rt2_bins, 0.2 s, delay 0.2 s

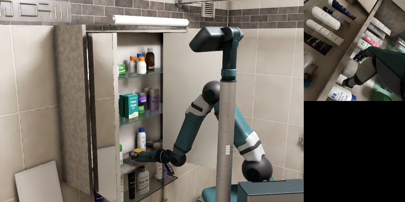R 445 436 29, 95 25 -18, -24 97 9, 71, tips 15 3 125, 21 89 125, 4 89 125. Camera -1052 516 623, 97 -9 -21, -9 -100 0

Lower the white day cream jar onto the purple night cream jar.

0 128 128 128 128 128 128 151 128 124 128 127 130 128 128 130 128
